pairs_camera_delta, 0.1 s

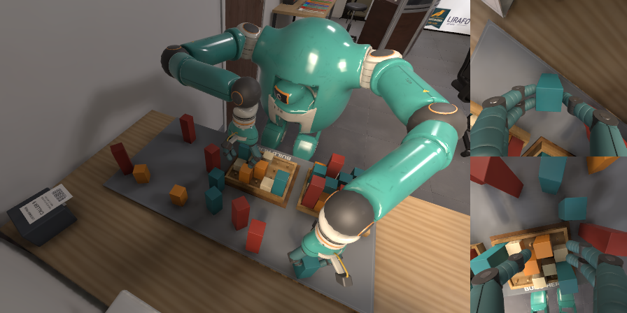R 19 9 683, -3 68 73, -83 -43 36, 53, tips 0 -36 145, 12 35 147, -12 35 147. L 180 249 524, -1 68 74, -99 11 -11, 35, tips 0 27 146, 12 -25 147, -12 -25 147. Base. Camera 1406, 2 -68 -73

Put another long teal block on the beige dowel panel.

R: position x=-24 y=-2 z=-14 rotation rx=-0.1 ry=+5.9 rz=+6.1 grip=+1 thumb thumb_x=+0 thumb_y=-1 thumb_z=+0 index index_x=+0 index_y=+0 index_z=+0 middle middle_x=+0 middle_y=+0 middle_z=+0 | L: position x=+0 y=-1 z=-1 grip=-17 thumb thumb_x=+0 thumb_y=-18 thumb_z=-6 index index_x=+0 index_y=+12 index_z=-4 middle middle_x=+0 middle_y=+12 middle_z=-4 | base forward=+0 left=+0 turn_left=+0.0
